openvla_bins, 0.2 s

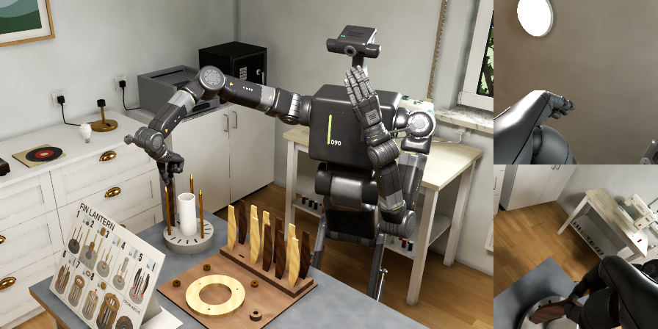R -272 54 1746, 0 90 43, 46 -39 80, 0, tips 16 38 124, 16 54 125, 6 45 63, -10 43 56, -22 42 51. L 328 -244 1476, -34 -81 47, 22 42 88, 96, tips 15 12 123, 21 -106 124, 4 -106 125, -13 -107 122, -28 -104 102. Base. Camera 1885, 0 -90 -44

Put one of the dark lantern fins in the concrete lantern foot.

128 128 129 128 128 128 0 128 128 128 128 128 128 128 128 128 128 128 128 128 128 128 128 128 128 128 128 128 255 128 128 128 128 128 128 128 128 128 128 128 128 128 128 128 128 128 128
